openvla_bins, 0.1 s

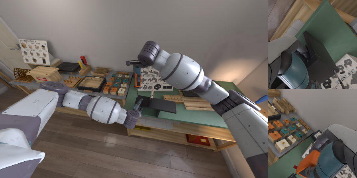R 26 -86 645, 0 69 72, -18 -71 68, 35, tips 21 30 153, 30 85 155, 6 85 155. L 63 120 772, 45 -63 63, 0 -71 -71, 50, tips 21 -23 154, 30 -93 154, 6 -94 154. Base. Camera 756, 0 -71 -71

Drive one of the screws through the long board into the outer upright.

128 129 129 128 128 128 44 128 128 128 128 128 128 128 128 128 128 128 128 128 128 128 108 128 128 128 128 128 128 128 128 128 128 128 128
